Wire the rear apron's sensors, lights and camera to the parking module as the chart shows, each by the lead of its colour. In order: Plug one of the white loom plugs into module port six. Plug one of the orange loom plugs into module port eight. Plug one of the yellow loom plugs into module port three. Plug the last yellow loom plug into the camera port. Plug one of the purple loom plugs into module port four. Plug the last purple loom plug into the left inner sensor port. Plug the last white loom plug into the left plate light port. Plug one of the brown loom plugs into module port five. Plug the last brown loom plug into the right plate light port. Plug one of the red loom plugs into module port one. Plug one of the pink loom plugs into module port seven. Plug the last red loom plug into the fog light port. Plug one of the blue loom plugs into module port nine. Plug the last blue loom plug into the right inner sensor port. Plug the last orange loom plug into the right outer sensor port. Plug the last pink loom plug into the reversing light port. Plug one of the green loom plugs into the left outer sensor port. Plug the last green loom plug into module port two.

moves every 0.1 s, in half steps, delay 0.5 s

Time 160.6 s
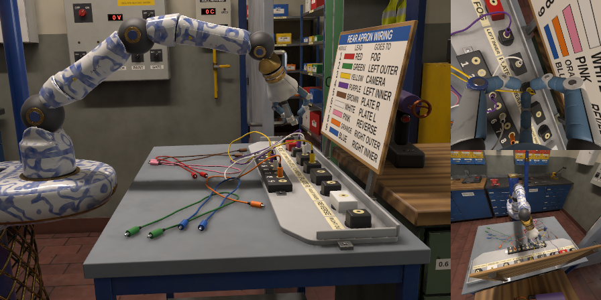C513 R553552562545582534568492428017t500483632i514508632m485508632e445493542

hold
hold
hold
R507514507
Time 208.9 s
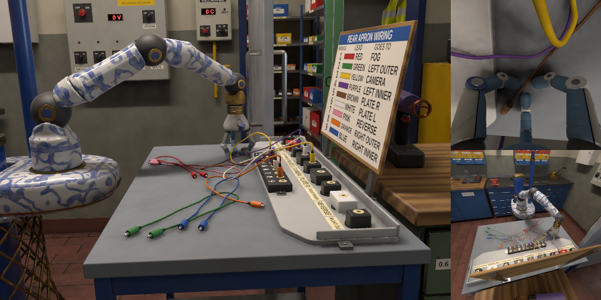C513 R508591616501600500405501531023t500481632i517510632m483510632e445499573

R483504503
R468502505t500498502i501501502
R458502508
R463500508i502502502
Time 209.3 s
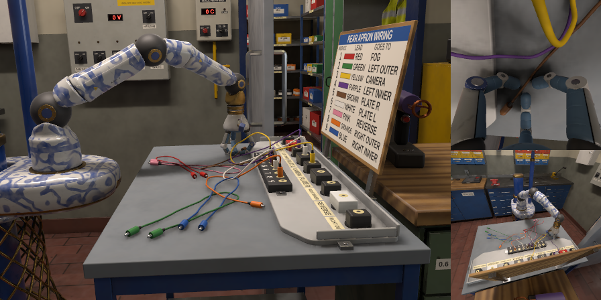C513 R508591616501600500405501531023t500481632i517510632m483510632e445499573

R479488510
R501472513
R520456524t500501499i500500499
R532450534m500500499
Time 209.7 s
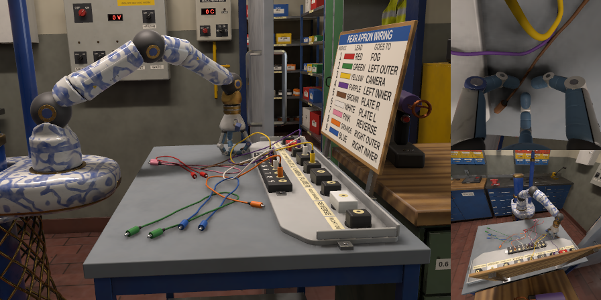C513 R503591617501600500405501531023t500480633i516509633m483510633e443495573

R537454542
R539462546
R534472543
R526480532
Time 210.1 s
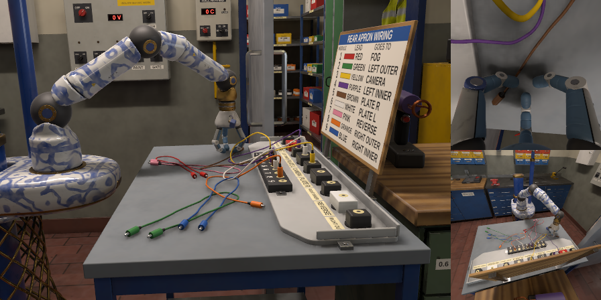C513 R503585620501600500405500531026t500479634i518510634m482510633e442493574

R515488517
hold
hold
hold
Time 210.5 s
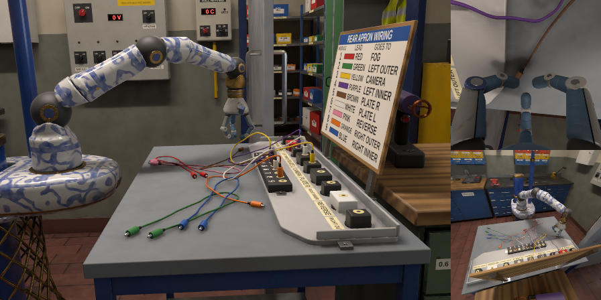C513 R510577629500600500405500531025t500480633i517510633m482510632e444503583

R494522484500498500500t500501499i498499499m501499499
R486546467500496500500t500503498i496498497m504498498
R484558463t500501500i499499500m501499500
R486558471500496500500t500502500i497498499m503498499
R491550482t500500501i501500501m499500501
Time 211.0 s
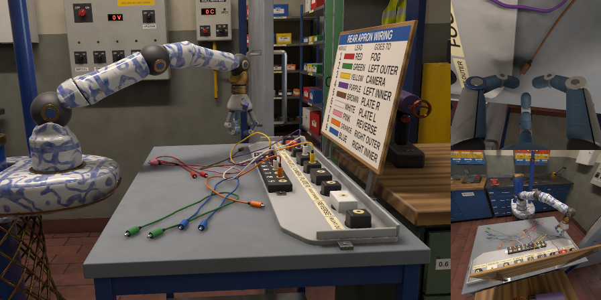C513 R512575631500600500405500531025t500480633i517510633m482510632e445506585

R497536491
R499518497m499501501
Ri501501501
R501506498t500497501
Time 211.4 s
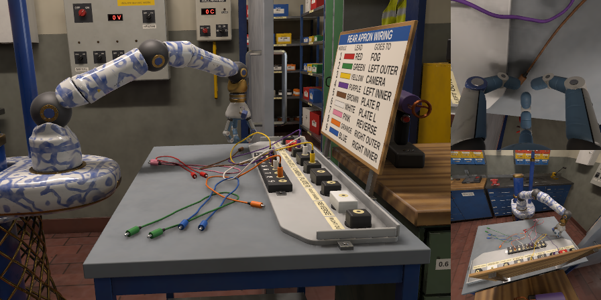C513 R510585625500600500404500529020t500481632i515509632m484509632e445502579

Rt500497502
Rm499501501
R501504498t500496502m499501502
Rt500501501i499500501m501500501
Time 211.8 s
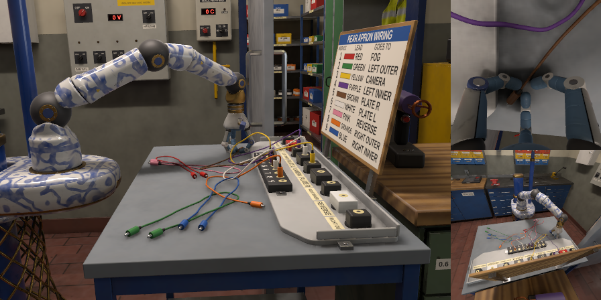C513 R509591624501600500404501528019t500484631i515508632m484509632e446503578

Rt500504501i497498501m504498501
Ri496498501
R500504500t500504501i496498501m504498501
Rt500504500i496498500m504498500
Rt500504500i496497500m504498500
Rt500499500i496497500m504497500
Ri496497500m499500500
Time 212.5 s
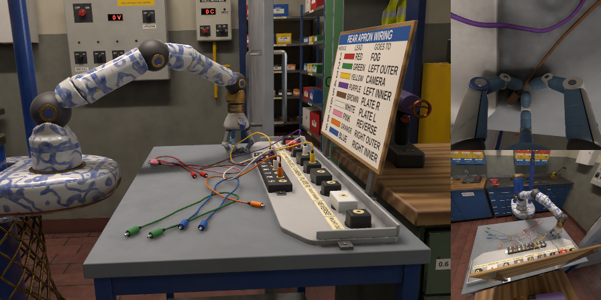C513 R509591623501600500404501528013t500486632i513507632m487507632e446503578

Ri495497500
Ri495498500
Ri496498500
Ri496498500
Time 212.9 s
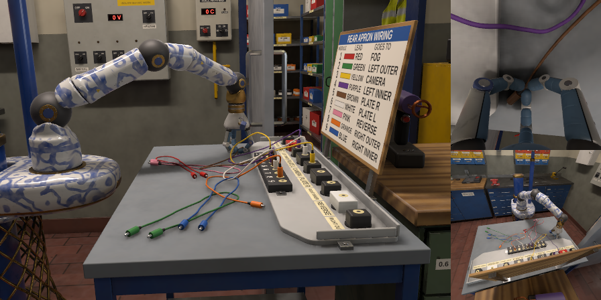C513 R509591623500600500404501528007t500489633i510506633m491506633e446503578

Ri496497500
Ri499499499m501499500
Rt500503498i497498497m504497498
hold
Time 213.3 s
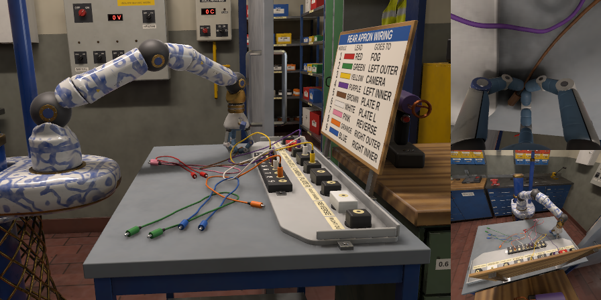C513 R509591623500600500404500528005t500487632i506504633m490506632e446503578

Rt500503499
R499498502
R499490502m501499499
R500482500
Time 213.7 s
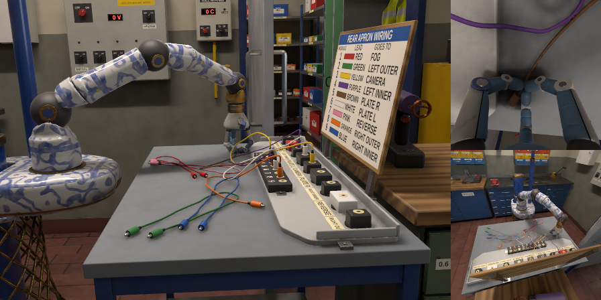C513 R509591623500600500404500528004t500487632i505503632m491506632e446503578

R500476500i496497498
R500468500
R500464500i497498498
R500476500
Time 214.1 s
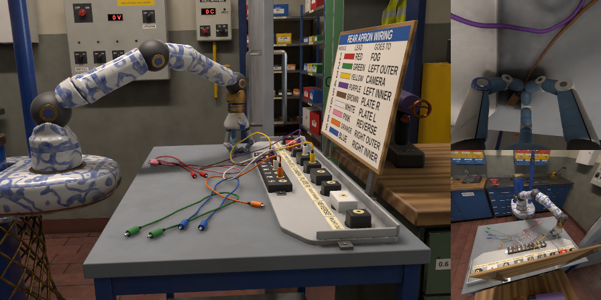C513 R509590623500600500404500528003t500488632i505504632m492505632e446502578

R500492500
hold
hold
R480472491
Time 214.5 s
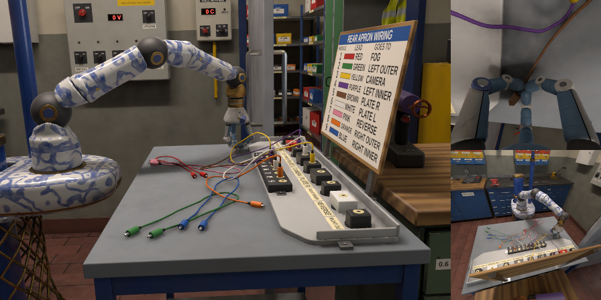C513 R509584623500600500404500528003t500487633i505503633m492505632e445500578

R456444482501502498500
R435426468502512497500
R425424454501526496500
R421432432503546492500
R426446413505562489500
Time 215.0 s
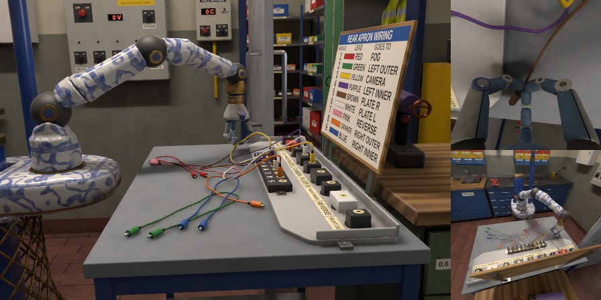C513 R508582623500600500404500528003t500488633i505503633m492505632e443497577

R451464399509576487500i496497498
R476478394512586486500t500503498i496497497m502498498
R498486397515588486500m502498499
R514490405517586485500
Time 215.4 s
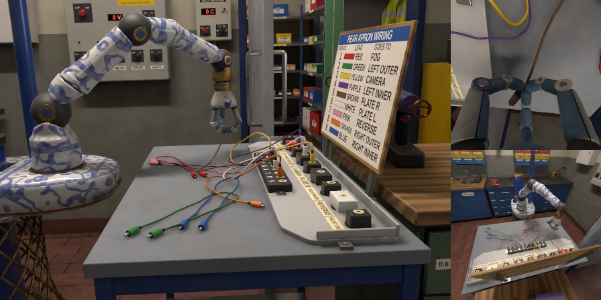C513 R494567615504600501409504541003t500488632i505503633m492505632e427475567

R527494414520586485500
R534494422525584485500
R540494431527584485500
R542494434529584486500
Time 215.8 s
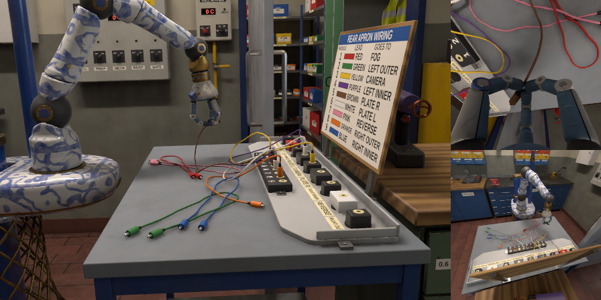C513 R486560594517599503448506585003t500488633i505503633m492505631e407463560

R546494439533582486500
R551494443536580486500
R553494447539578485500
R554496450542578485500
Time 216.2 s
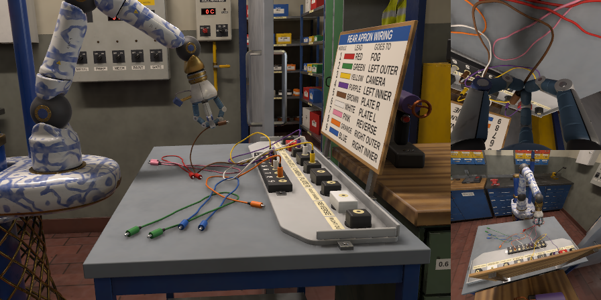C513 R492558576531595505509492599002t500488633i505503633m492505631e402461557

R557494449546578485500
R560492451548574487500
R563494453551572486500
R565494455552570487500
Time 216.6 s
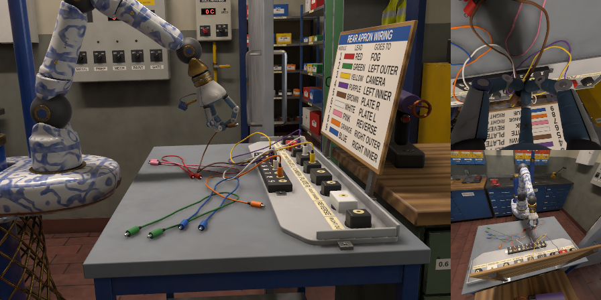C513 R503557562544590507562465570002t500488633i505503633m492505631e405462554

R568494454557568488500
R572494455559568487500
R578494454561564488500
R584496455562560487500
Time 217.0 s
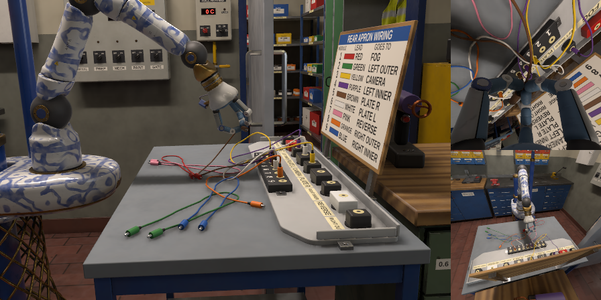C513 R516555552557582508581443510002t500488633i505503633m492505631e411464551

R594498450564558488500
R603500449564554488500
R606508451556546489500
R604514454544534492500
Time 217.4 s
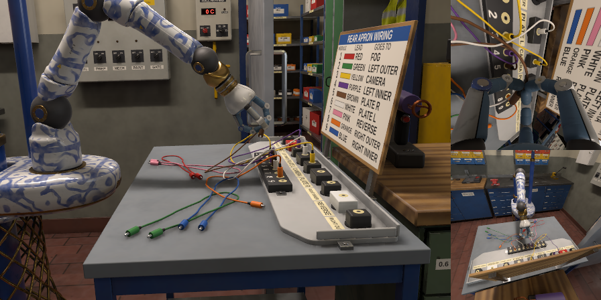C513 R532554541568573510565447446002t500488633i505503633m492505631e420470544

R593522467531522494500
R577530475518512495500
R554532488508506496500
R536530498
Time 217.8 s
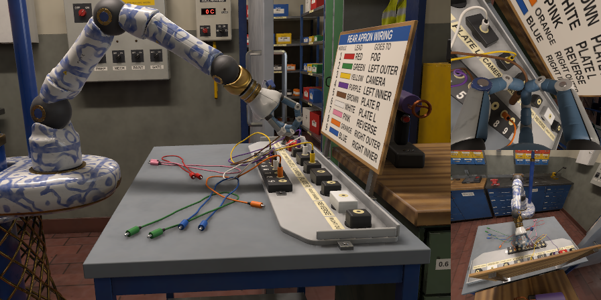C513 R553554530577562511529479407002t500488633i505503633m492505631e433484538

R519518501
Rt500503499i497498498m500499500
hold
hold
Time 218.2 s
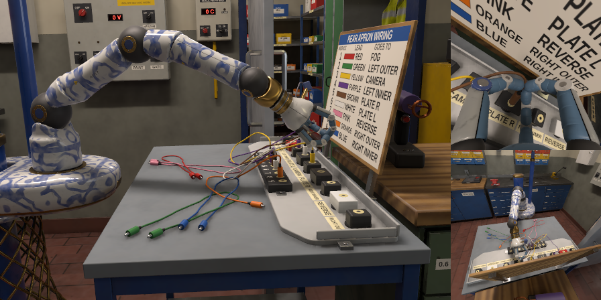C513 R571559523581558511515499401002t500488633i505503633m492505631e446501537

R500500500m501499499
R498502499i496497497
R486514493
R475526490
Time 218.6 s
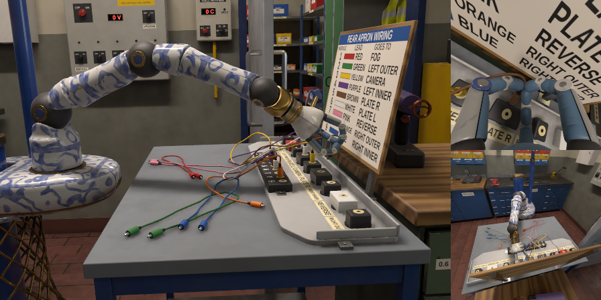C513 R574562523581557511514499401003t500488633i505503633m492505632e448505537

R481528492
R495526494
R501524496
R501522496
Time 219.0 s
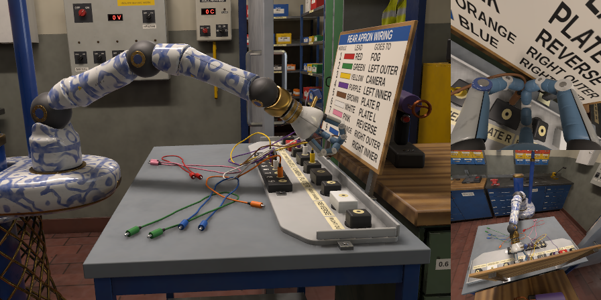C513 R574563523581557511514499401003t500488633i505503633m492505632e447504536

R496512495499498504500
R491504496499500509500
R484500499499500512500
R478498497499500516500
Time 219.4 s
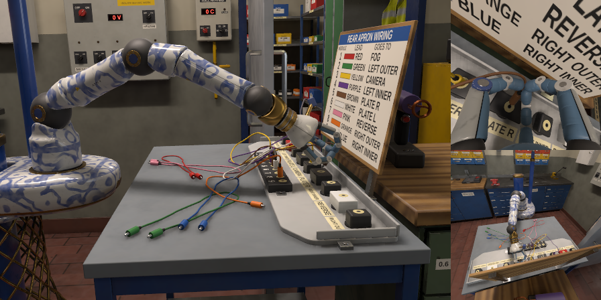C513 R571569521581557511514499401003t500488633i505503633m492505632e446505533

R475498498498500518500
R473500496498500518500t500503498m501498499
R476502496498500518500m502498499
R481502496497500515500i495497497
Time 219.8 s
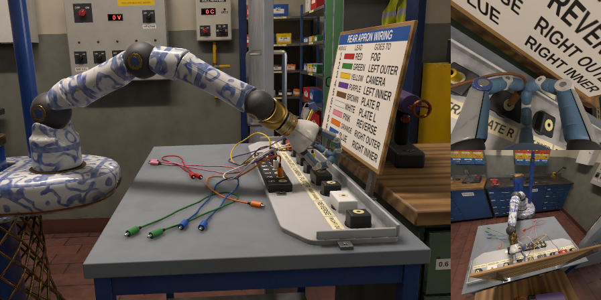C513 R570571520579560511514499401003t500488633i506503633m492506631e447505535

R487502498499500509500
hold
hold
hold
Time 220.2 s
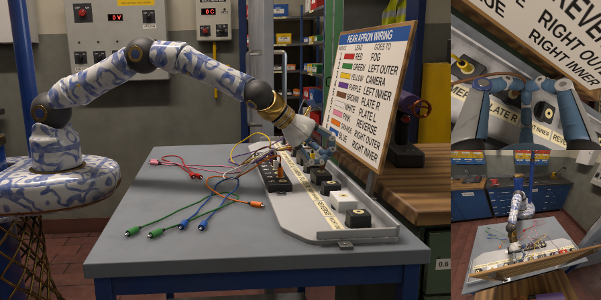C513 R565570519572569510515499401002t500488633i506503633m492506632e446502539

R500510500t500506497i492496495m505496496
R500516500t500506496i491496493m506495495
R501522498t500507496i491495493m506495495
R502526497i491495493m506494495
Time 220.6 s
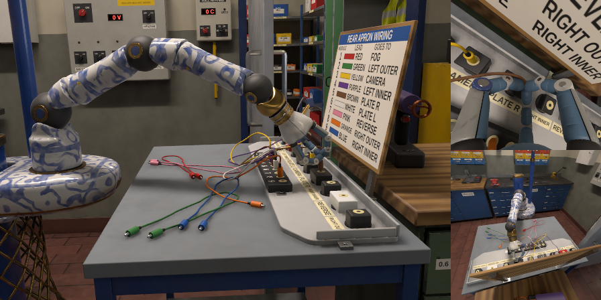C513 R562570519568573510515499401002t500488632i505502633m492506632e446501540

R505528496i491495493m506494495
R507530500t500508496i490495493
R507532505t500508495i489495493m506493495
R502532508t500509495m507493494
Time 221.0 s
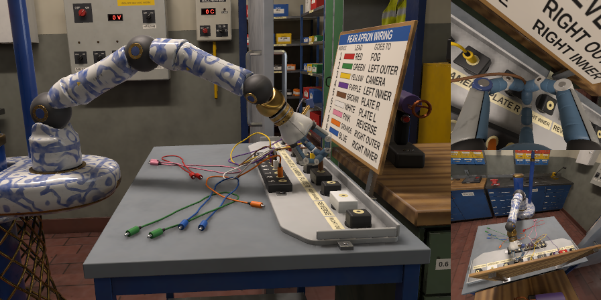C513 R562570519568572510515499401000t500489631i504502632m494506631e447502540

R497532505i488494493
R493528500t500510494i487494492m508493493
R493526495
R497526491
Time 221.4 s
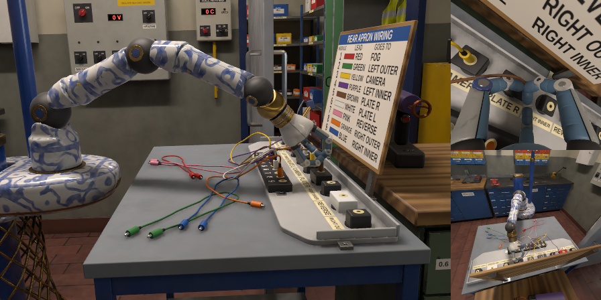C513 R563571519569572510515499401000t500489632i504501630m495506629e447503539

R500526493
R503526495
R502526497
R499526497
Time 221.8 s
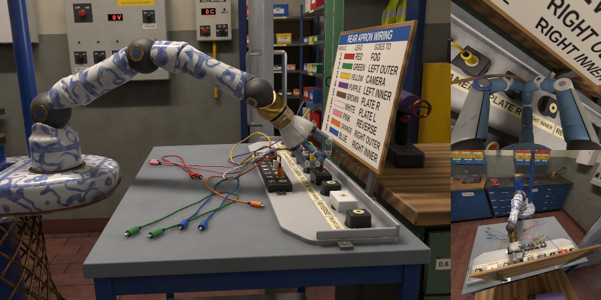C513 R563572520569572510515499401000t500489632i505501630m496505629e447503540

hold
hold
R498512496t500508495i489496494m504494496
R498500496t500507496i491497496m503495497
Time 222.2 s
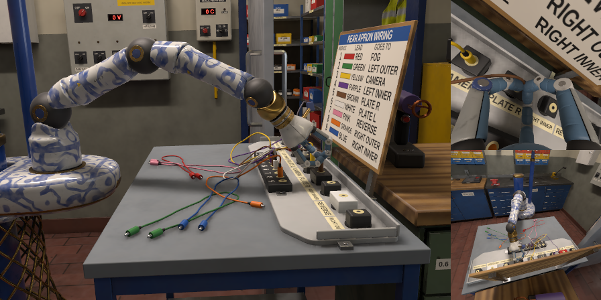C513 R563572519568572510515499401000t500489632i505501630m496505629e447503539

R499496497499500502500t500506497i492498497m501496498
R499494497t500505497i493498497
Rt500502498i498501499m498499499
Rt500496499i506506501m492502501
Rt500492499i512510501m489505502
